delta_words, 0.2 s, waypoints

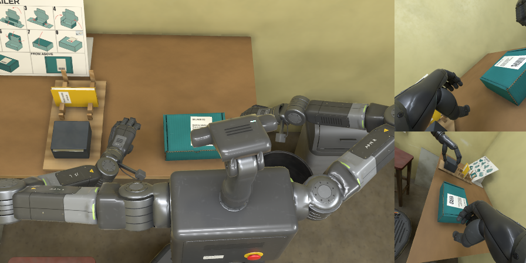R 249 1474 825, -11 99 -3, -92 -9 38, 26, tips 15 27 124, 21 68 125, 4 68 126, -12 68 122, -27 70 109. L -132 1473 799, 15 85 51, -24 53 -81, 52, tips 15 -14 124, 21 -80 125, 4 -81 125, -13 -81 121, -28 -82 110. Base. Camera 2420, 5 87 49, 100 -5 0

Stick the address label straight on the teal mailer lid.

R right 28 up 9 near 4 cw 8 tipleft 3 open 1t500500500i500500500m500500500r500500500l500500500 L up 1 near 1t500499500i500500500r500500500l500501500 B500500500
